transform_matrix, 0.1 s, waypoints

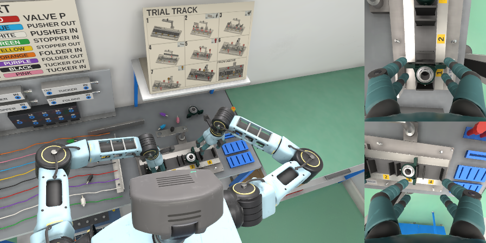R 375 -321 148, -1 0 -100, 13 -99 0, 63, tips 18 -40 131, 19 40 131, -19 40 131, -19 -40 131. L 382 -101 68, 1 -26 -97, -100 0 -1, 70, tips 19 43 131, 19 -43 131, -19 -43 131, -19 43 131. Base. Camera -4 81 1107, 46 -29 -84, -31 -94 15
right matrix: 0.992 0.128 -0.006 0.375 0.128 -0.992 0.002 -0.321 -0.005 -0.002 -1.000 0.148; gripper: 0.063; thumb: 0.018 -0.040 0.131; index: 0.019 0.040 0.131; middle: -0.019 0.040 0.131; ring: -0.019 -0.040 0.131
left matrix: -0.004 -1.000 0.009 0.382 -0.966 0.001 -0.260 -0.101 0.260 -0.009 -0.966 0.068; gripper: 0.070; thumb: 0.019 0.043 0.131; index: 0.019 -0.043 0.131; middle: -0.019 -0.043 0.131; ring: -0.019 0.043 0.131
base: 0.000 0.000 0.000

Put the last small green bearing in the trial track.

right matrix: 0.993 0.118 -0.008 0.375 0.118 -0.993 -0.003 -0.320 -0.009 0.002 -1.000 0.148
left matrix: -0.004 -1.000 0.007 0.382 -0.966 0.002 -0.258 -0.101 0.258 -0.008 -0.966 0.093; gripper: 0.071; thumb: 0.019 0.044 0.131
